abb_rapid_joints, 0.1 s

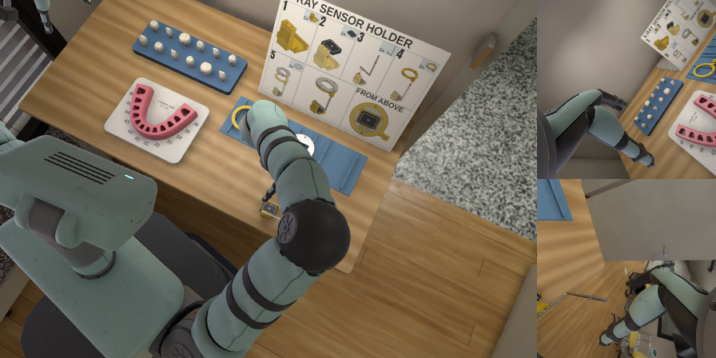R joints 150 42 -128 107 -94 127 -100, 395 -173 186, -55 -15 -82, 27 -96 -1, 81, tips 12 -10 103, 18 87 105, 4 89 105. L joints -7 100 71 110 144 -124 72, 384 408 349, 0 0 -100, -100 0 0, 81, tips 13 10 103, 18 -89 104, 3 -90 105. Torso joints 152. Base. Camera 228 -260 961, 24 20 -95, 65 -76 0
T_ROB_R: MoveAbsJ [149.7,41.7,-127.6,107.3,-93.9,126.7,-100.0], vmax, fine, tool0;
T_ROB_R: g_MoveTo 80.6;
T_ROB_R: Set_thumb [12.5,-9.6,103.4];
T_ROB_R: Set_index [17.7,87.4,104.8];
T_ROB_R: Set_middle [3.6,89.4,104.8];
T_ROB_L: MoveAbsJ [-6.5,100.2,70.9,110.0,144.1,-123.6,72.3], vmax, fine, tool0;
T_ROB_L: g_MoveTo 80.6;
T_ROB_L: Set_thumb [12.7,10.4,103.3];
T_ROB_L: Set_index [17.8,-89.1,104.2];
T_ROB_L: Set_middle [3.4,-89.6,105.2];
Set_torso [151.6];
Set_base [0.0,0.0,0.0];

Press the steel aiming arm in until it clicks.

T_ROB_R: MoveAbsJ [148.9,40.7,-127.4,105.1,-92.4,128.4,-95.4], vmax, fine, tool0;
T_ROB_R: g_MoveTo 60.4;
T_ROB_R: Set_thumb [12.5,6.4,104.4];
T_ROB_R: Set_index [17.8,75.4,104.8];
T_ROB_R: Set_middle [3.7,76.4,104.8];
Set_base [-0.2,0.0,0.0];
